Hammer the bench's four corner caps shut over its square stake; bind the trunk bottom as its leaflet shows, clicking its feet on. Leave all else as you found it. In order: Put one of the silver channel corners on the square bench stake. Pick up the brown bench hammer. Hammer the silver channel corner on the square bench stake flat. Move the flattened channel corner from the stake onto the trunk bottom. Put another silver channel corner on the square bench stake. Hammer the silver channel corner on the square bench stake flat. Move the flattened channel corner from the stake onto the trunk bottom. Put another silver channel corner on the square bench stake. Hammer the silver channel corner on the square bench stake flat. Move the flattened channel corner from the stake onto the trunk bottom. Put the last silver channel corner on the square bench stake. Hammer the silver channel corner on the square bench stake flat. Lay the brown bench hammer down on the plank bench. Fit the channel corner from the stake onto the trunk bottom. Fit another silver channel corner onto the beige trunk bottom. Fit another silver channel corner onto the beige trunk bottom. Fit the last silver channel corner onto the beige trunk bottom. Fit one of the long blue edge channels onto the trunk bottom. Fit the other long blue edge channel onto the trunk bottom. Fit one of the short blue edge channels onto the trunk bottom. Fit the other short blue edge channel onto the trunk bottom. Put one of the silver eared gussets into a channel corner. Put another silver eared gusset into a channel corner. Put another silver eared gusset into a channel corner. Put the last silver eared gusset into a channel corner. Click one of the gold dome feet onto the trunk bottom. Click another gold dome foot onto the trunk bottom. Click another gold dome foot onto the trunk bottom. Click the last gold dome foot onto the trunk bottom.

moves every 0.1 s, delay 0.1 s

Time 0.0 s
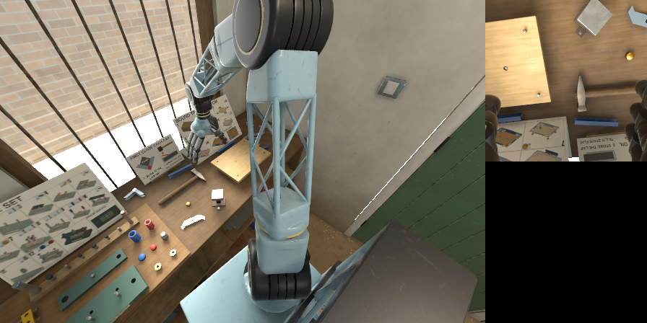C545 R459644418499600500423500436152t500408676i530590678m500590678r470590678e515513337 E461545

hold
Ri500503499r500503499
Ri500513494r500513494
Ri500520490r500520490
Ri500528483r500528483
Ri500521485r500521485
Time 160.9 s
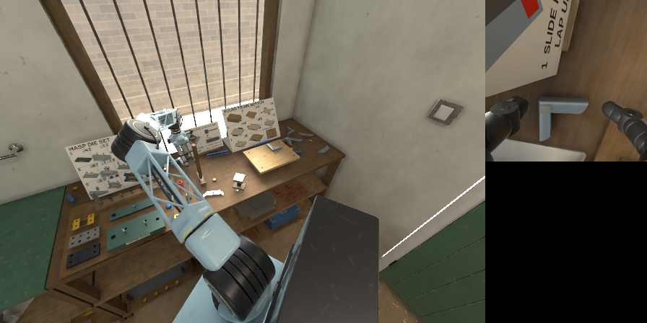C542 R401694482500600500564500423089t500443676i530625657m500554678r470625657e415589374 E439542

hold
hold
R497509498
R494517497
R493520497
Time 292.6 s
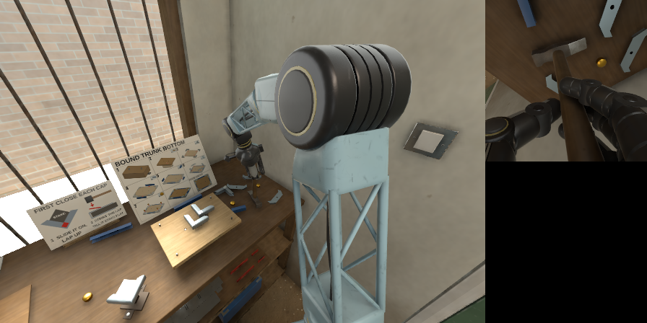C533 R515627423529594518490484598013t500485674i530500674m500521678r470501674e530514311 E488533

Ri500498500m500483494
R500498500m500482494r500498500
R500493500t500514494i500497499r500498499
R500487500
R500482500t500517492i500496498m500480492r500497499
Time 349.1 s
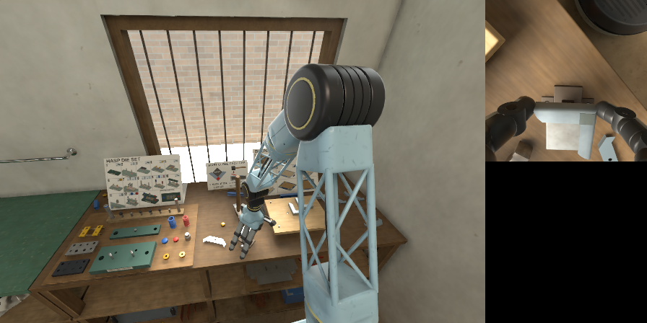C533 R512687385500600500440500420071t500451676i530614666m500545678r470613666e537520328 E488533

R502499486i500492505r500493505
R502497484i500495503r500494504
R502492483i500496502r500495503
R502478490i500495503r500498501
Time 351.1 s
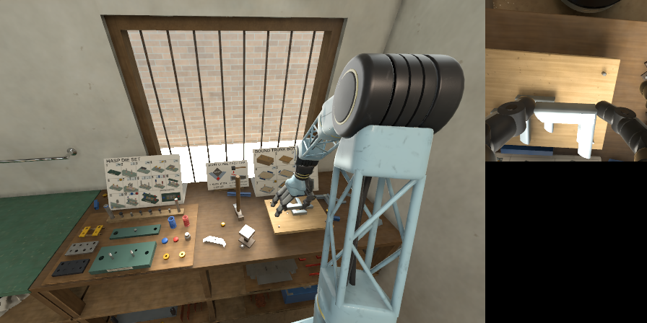C533 R562668406499600499401499485071t500452676i530594676m500546678r470596676e553518324 E488533

R501532500e499511521
R499517499
hold
hold
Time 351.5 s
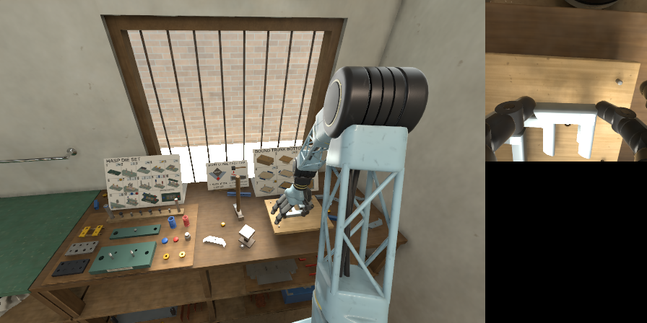C533 R562677407500600500401500485071t500451676i530594676m500546678r470596676e553521330 E488533

hold
R501507500
R501513500
R501515500
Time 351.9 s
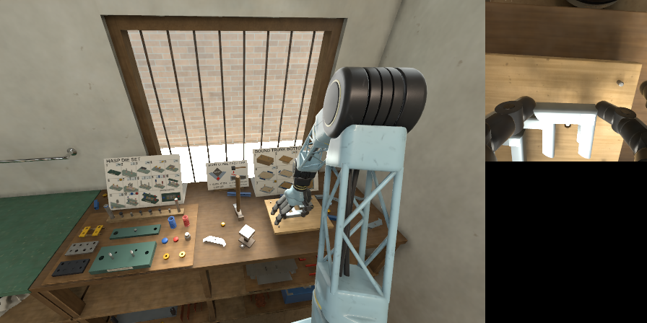C533 R563678407500600500401500485071t500451676i530594676m500546678r470596676e553522331 E488533

R501512500
R501510499
R500509499
hold
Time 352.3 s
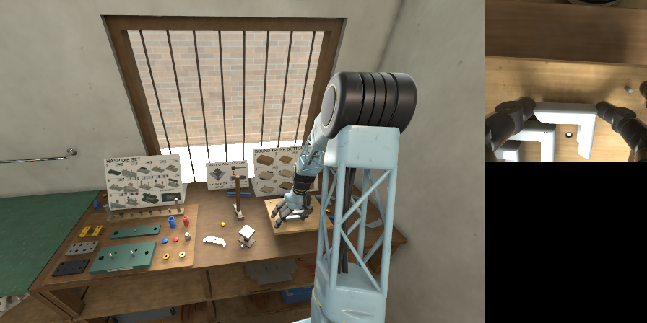C533 R563684406500600500401500485071t500451676i530594676m500546678r470596676e554524335 E488533

R500501500t500506500m500490499r500499500
Rt500502500m500497500
Rt500499500m500501500r500501500
Rr500501500
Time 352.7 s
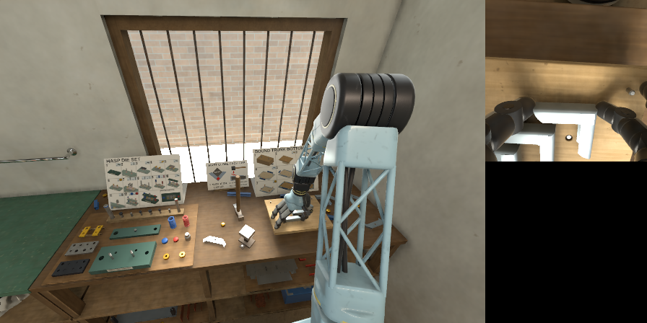C533 R563684406500600500401500485074t500450676i530594676m500547678r470596676e554524335 E488533

Rt500499500m500501500
Rt500499500
Rt500497501m500503500
Rt500496501m500503500
Ri500502499r500502499
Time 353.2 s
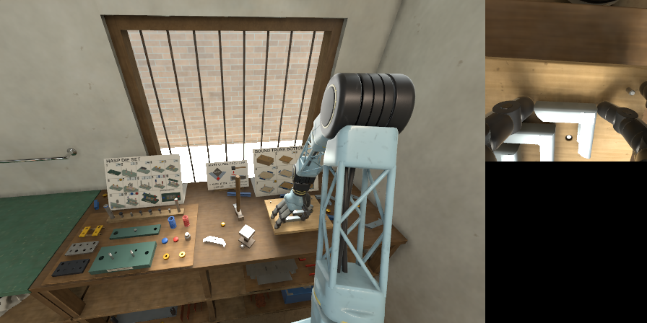C533 R563684406500600500401500485078t500448676i530594676m500549678r470596676e554524335 E488533

Rt500491500i500515492m500505500r500515492
R500498500t500490500r500516491
R500489500i500513493m500504500r500513492
R500479500t500489499i500520486r500517487
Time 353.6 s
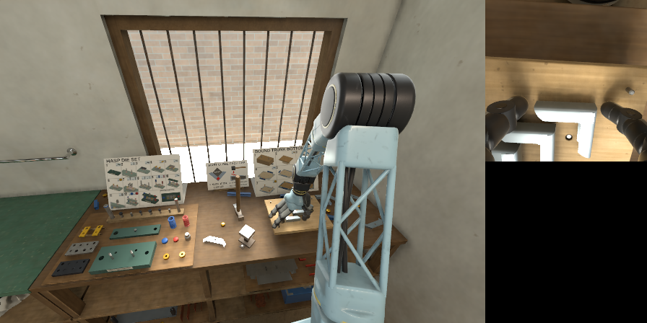C533 R563683406500600500401500485092t500438677i530608669m500554678r470610668e554524334 E488533

R501473501500502500500t500495499r500514489
R503475503500506500500t500501499i500511491
R510483508500515500500t500508499
R518491513500524500500t500509500
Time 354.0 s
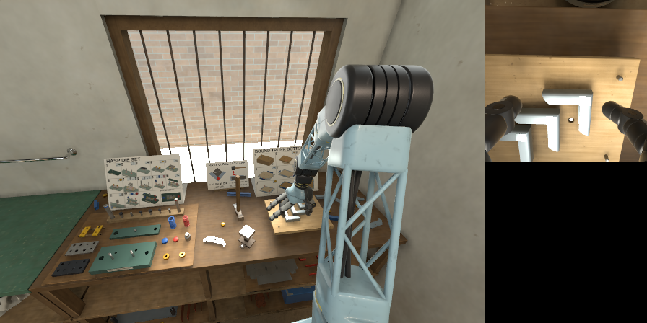C533 R564673407500600501400500491097t500435676i530624658m500555678r470624658e553521329 E488533

R522497517499531500500t500505500i500499501m500495500r500499501
R524498518499534500500t500501500i500501500m500501500r500501500
R523499518500536500500t500502500m500501500
R522499517501536500500
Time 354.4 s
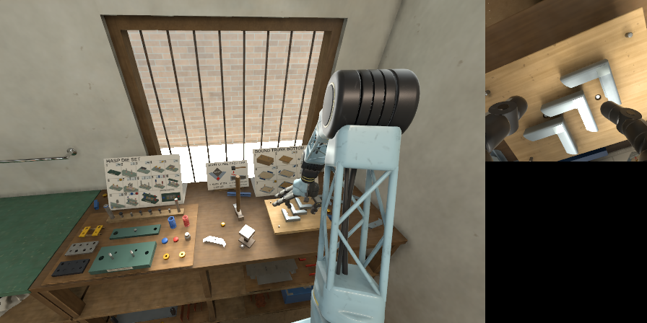C533 R574672415499600500409500542090t500441676i530625657m500554678r470625657e553523334 E488533

R520500516500536499500
R519500515500536499500e491509515
R519500514500536499500r500502498e491509515
R519500514501536499500e493509515
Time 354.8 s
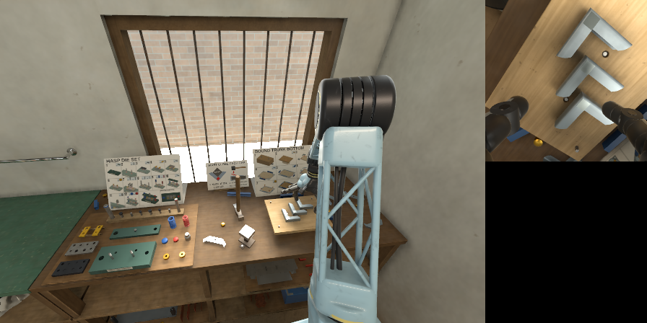C533 R582672422500600500442500582089t500442676i530624658m500555678r470623659e550527340 E488533

R518500513500536500500e494510514
R517500513500536500500
R517500513500535499500r500503497
R517500513500535499500
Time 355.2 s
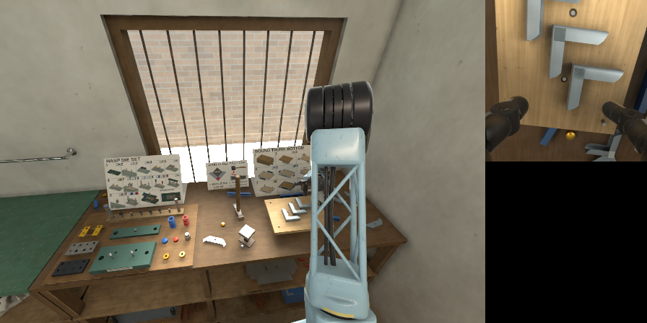C533 R589672427500600499491500600089t500442676i530624658m500555678r470623659e548532346 E488533

R517500514501536499500
R517500513501536500500
R517500512500536500500
R517500512500536499500
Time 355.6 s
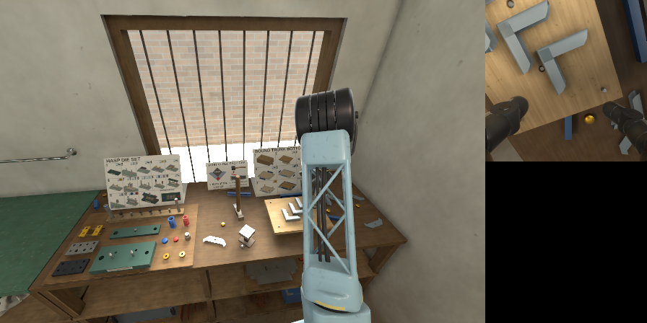C533 R596671433500600500542500591089t500442676i530624658m500555678r470622659e546537352 E488533

R516500513500536499500
R516499513501536499500
R517500513501536500500e493517517
R516500513500536500500
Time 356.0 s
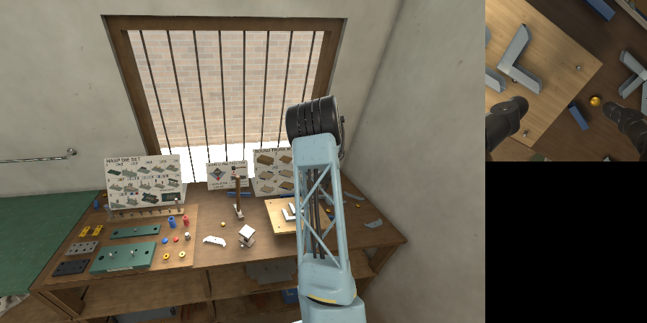C533 R602671437500600500578500563089t500442676i530624658m500555678r470622659e544541357 E488533

R516500513500536499500
R518500513500536499500
R518500513501536500500
R517501513501536500500
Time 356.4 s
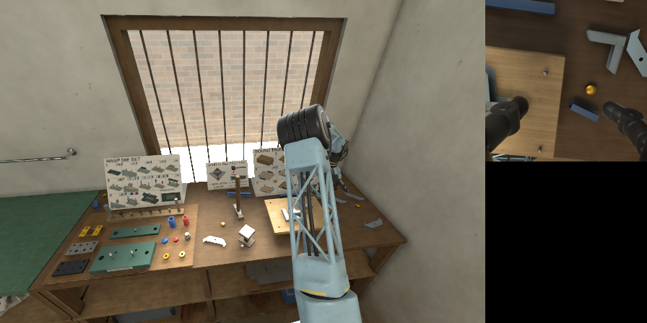C533 R610671444500600500600500508089t500442676i530624658m500555678r470622659e542551366 E488533

R517501513500536499500
R518500514500535499500
R519501515500535499500
R519502514501536500500e504524517
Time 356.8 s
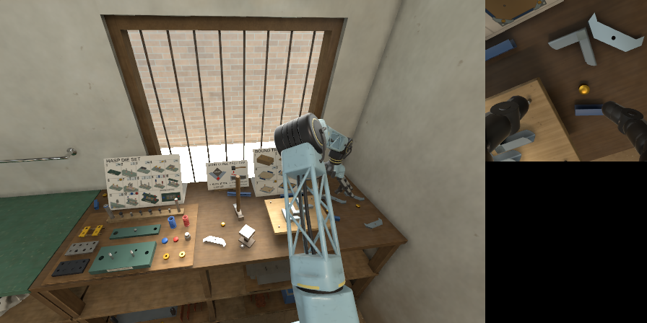C533 R616671449500600499593500464089t500442676i530624658m500555678r470622659e542558371 E488533

R519503515501536500500
R520505515501536499500
R522508515500536499500
R520512516500536500500
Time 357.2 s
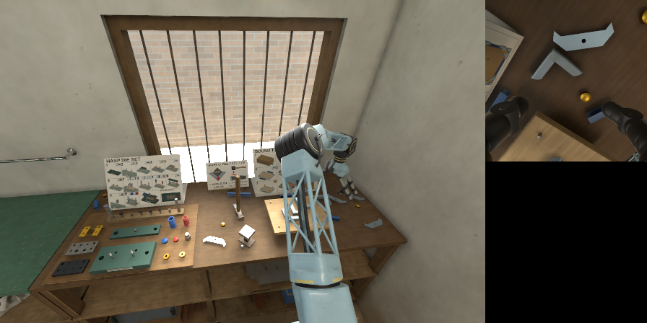C533 R625674456500600499557499418089t500442676i530624658m500555678r470622659e546571380 E488533

R519517515501534500500
R515521512501530500500
R510524507501522499500
R506526504501513499500e502520509
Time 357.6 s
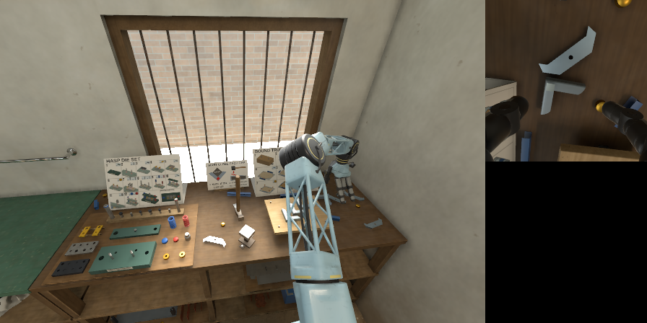C533 R631681461499600499521499402089t500442676i530624658m500555678r470622659e550580384 E488533

R503526502501506500500
R501523501
R500515500
hold
